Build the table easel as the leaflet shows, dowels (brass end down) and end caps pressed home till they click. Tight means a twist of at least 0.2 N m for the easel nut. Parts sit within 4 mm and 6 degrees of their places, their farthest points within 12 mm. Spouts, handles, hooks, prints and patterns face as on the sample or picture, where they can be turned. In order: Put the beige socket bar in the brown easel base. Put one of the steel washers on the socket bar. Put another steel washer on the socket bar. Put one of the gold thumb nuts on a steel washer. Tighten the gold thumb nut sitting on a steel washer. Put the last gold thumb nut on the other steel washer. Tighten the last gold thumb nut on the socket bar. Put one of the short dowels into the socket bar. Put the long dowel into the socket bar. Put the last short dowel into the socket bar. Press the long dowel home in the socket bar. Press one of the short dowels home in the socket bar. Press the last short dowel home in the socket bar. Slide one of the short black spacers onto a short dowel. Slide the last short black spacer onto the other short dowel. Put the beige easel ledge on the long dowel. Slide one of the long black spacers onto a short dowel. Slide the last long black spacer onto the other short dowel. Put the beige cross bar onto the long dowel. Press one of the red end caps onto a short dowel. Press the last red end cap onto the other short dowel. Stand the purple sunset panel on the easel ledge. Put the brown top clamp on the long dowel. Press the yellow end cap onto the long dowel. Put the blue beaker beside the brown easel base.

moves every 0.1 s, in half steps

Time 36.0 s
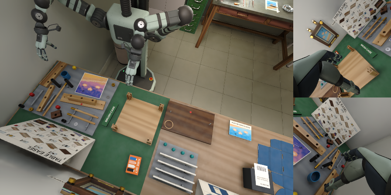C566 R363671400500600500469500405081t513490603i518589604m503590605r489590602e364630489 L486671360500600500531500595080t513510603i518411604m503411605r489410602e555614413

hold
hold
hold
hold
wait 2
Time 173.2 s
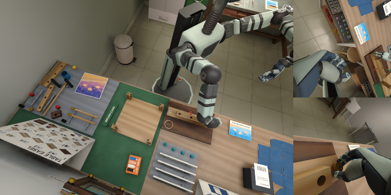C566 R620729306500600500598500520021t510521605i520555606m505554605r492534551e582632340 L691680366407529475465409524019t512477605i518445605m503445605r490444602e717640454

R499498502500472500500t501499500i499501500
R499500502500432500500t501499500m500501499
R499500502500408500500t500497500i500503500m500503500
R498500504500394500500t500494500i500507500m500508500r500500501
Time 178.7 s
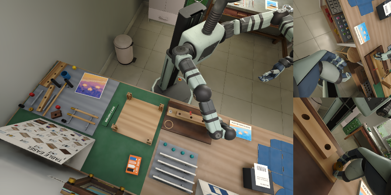C566 R621730306500600500527500596020t511522604i520556605m506555605r492534555e580661329 L691680366407529475465409524019t512477605i518445605m503445605r490444602e717640454

R500498504500604500500t502510497
R498496504500610500500t503511497
R498496504500610500500r500500498
R497496501498604499500t503508498i500497499m500498499
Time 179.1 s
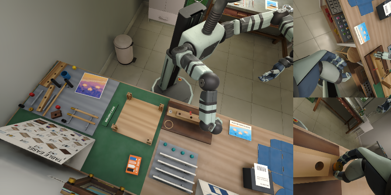C566 R621730306500600500587500550019t511523604i519555605m506554604r492534552e582641335 L691680366407529475465409524019t512477605i518445605m503445605r490444602e717640454

R497496501498586499500t501503500i500499500m500499500r500500499
R498496504500560500500t500499500i500501500m500501500r500500501
R498498504500512500500
R498498504500466500500t501499500i500501500m500501500
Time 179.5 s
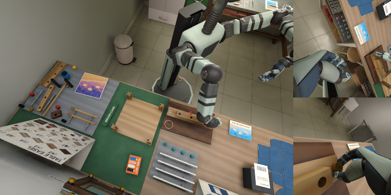C566 R620729306500600500597500523022t510521604i520556605m506555605r492534552e583633340 L691680366407529475465409524019t512477605i518445605m504445605r490444602e717640454

R499500502500428500500t501499500i500501500
R501500503500404500500t500497500i500503500m500503500
R500500504500394500500t500496500i500504500m500504500
R498500505500392500500t502501500i500499500m500499500r500500503e485604460
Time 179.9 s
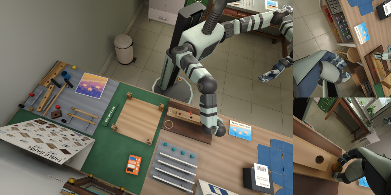C566 R621729306500600500560500580029t510517604i520559605m506558605r492534552e582646333 L691680366408529475465409524019t512477605i518445605m503445605r490444602e717640454

R495500502500396500500t502502500i500497500m500496500e483596470
R493498501498400499500t502502500
R492496503500416500500t501500500i500496500m500496500
R496498505499438502500t501502500i500501500m499500500
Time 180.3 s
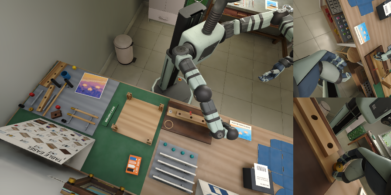C566 R620729306501600500498500600023t513519604i520556605m506555605r492534555e582662329 L691680366407529475465409524019t512477605i518445605m503445605r490444602e717640454

R497498503499482502500t501507499i500498500m499497499r500500499
R497498501500528500500t501512498i499497499m499496498r500500497
R497498501500568500500t500512497i499496499m500495498
R500498504500590500500t501511497i499494498m500493497
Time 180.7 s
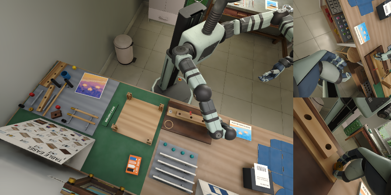C566 R620730306500600500524500597020t513523604i519556605m505555605r492534553e580660329 L691680366407529475465409524019t512477605i518445605m503445605r490444602e717640454

R502498505502602501500t501509498i500495499m500493498r500500498e495416520
R501498503500608500500t501507499i500497500m500494499r500500498
R499496502498610499500m500495499r500500498
R498498499498606499500m500496498r500500498
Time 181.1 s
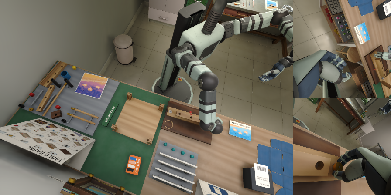C566 R620729306500600500585500552021t512521605i520555605m505554606r492534551e581641335 L691680366407529475465409524019t512477605i518445605m503445605r490444602e717640454

R498498499498588499500t500504499i500499499m500498499r500501500
R497498501498566499500t500500499i500500499m500500499r500500501
R499498502500522500500t500499500
R499498502500474500500t500499500i500501500m500500499
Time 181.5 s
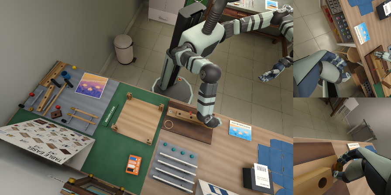C566 R620729306500600500598501522023t512520604i520555605m505556605r492534551e580632340 L691680366407529475465409524019t512477605i518445605m503445605r490444602e717640454

R500500500501434498500t500498500
R499500502501408498500t500497500i500503500m500502500
R498500504500394500500t500495499i500504500m500505500
R499500506500392500500t500501500i500500501m500500501r500500504
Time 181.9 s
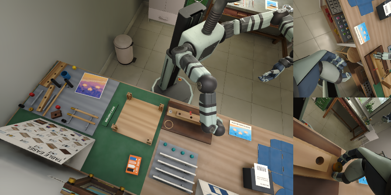C566 R621729306500600500563500578029t512517604i520559605m505558605r492534551e581644333 L691680366408529475465409524019t512477605i518445605m504445605r490444602e717640454

R498500505500392500500t500506500i500497500m500496500e493604466
R493498501500394500500t500505500i500496500m500496500
R493496501500410500500t500501500i500497500
R495498502499434502500t500503500
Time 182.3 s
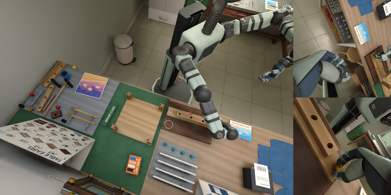C566 R620729306501600500498500600023t512520604i520556606m505555605r492534555e581662329 L691680366408529475465409524019t512477605i518445605m504445605r490444602e717640454

R497498503499480502500t501507499i499496499m500497499r500500498
R497498503500526500500t501510498i499495498m500496498
R497498503500564500500t501506499i499497499m500497499r500500497
R498500504500588500500t501509498i499494499m500495499
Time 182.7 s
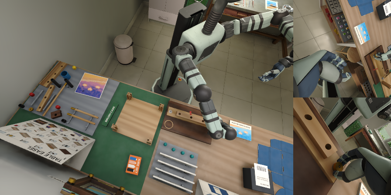C566 R620729306500600500522500598020t511522604i520555605m505554605r492534553e581661329 L691680366407529475465409524019t512477605i518445605m504445605r490444602e717640454

R500498504500600500500t502510498m500495499r500500498e496414518
R500498504500606500500t503511497i499493498m500494498r500500498
R497498501500610500500t504512497r500500498
R497498501500610500500t504511498i500496499m500496499r500500498
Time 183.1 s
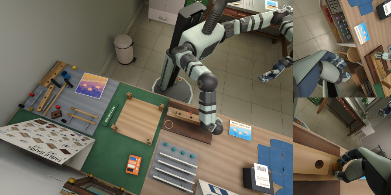C566 R621729306500600500584499555019t511522604i520554605m506553605r492534550e580642334 L691680366407529475465409524019t512477605i518445605m503445605r490444602e717640454

R496498500500594500500t502505499i500498500m500499500r500500499
R497498501499572502500t500499500i500500501m500501500r500500501
R497498503499542502500i499500500
R497498503500518500500t500499500i499500500
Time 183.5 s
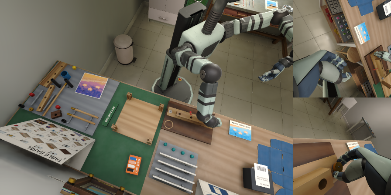C566 R620729306500600500599500514022t510520604i520555606m506555605r492534551e580631340 L691680366407529475465409524019t512477605i518445605m504445605r490444602e717640454

Rt500499500i500501499m500500499
Rt500498500i500502500m500501500
Rt501494500i500507499m500507500r500500501
Rt501495500i500507500m500508500r500500503
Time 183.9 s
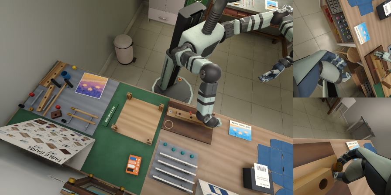C566 R620729306500600500599500513026t511519604i520558605m506557605r492534551e580631340 L691680366407529475465409524019t512477605i518445605m504445605r490444602e717640454

Rt502498500i500505500r500500503
Rm500502500r500500503
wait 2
Rr500500501
R499500502
